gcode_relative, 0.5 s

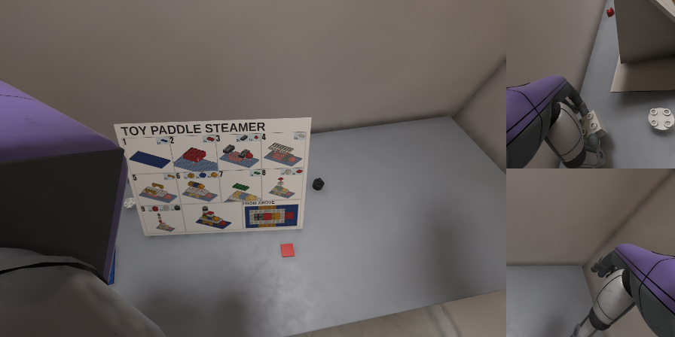R 494 -192 599, 0 0 -100, 100 0 0, 96, tips 15 -12 123, 21 106 124, 4 106 125, -13 107 122. L 263 564 52, 0 1 -100, -95 31 1, 15, tips 18 -25 107, 17 -66 108, 7 -43 64, -10 -42 57. Base. Head 30 55. Camera 126 36 615, 50 29 -82, 50 -87 0

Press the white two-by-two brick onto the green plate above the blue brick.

T2 G91 G1 X-58.7 Y-18.5 Z17.7 A0.0 B-0.2 C33.5 S0.5
T2 M100 (middle) 0.0 -1.0 -0.7
T2 M100 (ring) 0.0 -0.9 -0.7
